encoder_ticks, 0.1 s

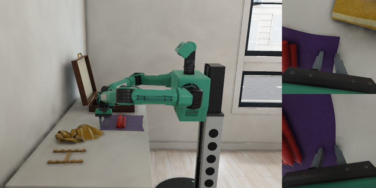R joints 84 38 -91 92 -95 84 -35, 631 -186 14, 1 1 -100, 100 0 1, 31. L joints 95 12 -107 80 97 -74 -23, 635 -4 14, 1 0 -100, 100 1 1, 31. Torso joints 575. Base. Camera 405 1667 686, -2 -97 -25, -100 1 2
3000,2475,1009,3098,963,3007,1652,31,3123,2186,826,2957,3149,1203,1783,31,575,0,0,2048

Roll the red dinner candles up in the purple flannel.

2997,2475,1008,3097,961,3005,1651,31,3119,2187,826,2955,3147,1206,1780,31,575,0,0,2048
